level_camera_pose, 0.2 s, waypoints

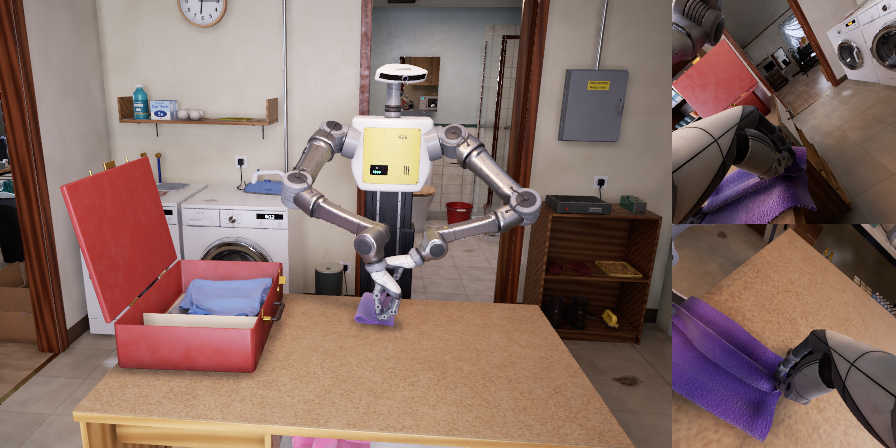R 141 694 1499, -33 94 5, 93 33 -16, 0, tips 19 50 132, 26 63 136, 6 61 135, -11 55 132. L 175 695 1711, -30 95 4, 95 30 -9, 0, tips 19 -50 132, 27 -56 134, 7 -62 136, -11 -53 131. Base. Camera 729, 0 27 96, 100 -1 0
R535674625467594505593533484000t500500500i500500500m500500500r500500500 L544674678470595504595530491000t500500500i500500500m500500500r500500500 B500500500

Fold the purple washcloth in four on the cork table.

R536674625467594505593534484000t504533481i494474488m500487494 L545674678469595503595531491000t504466479i494519489m499515493r500500499
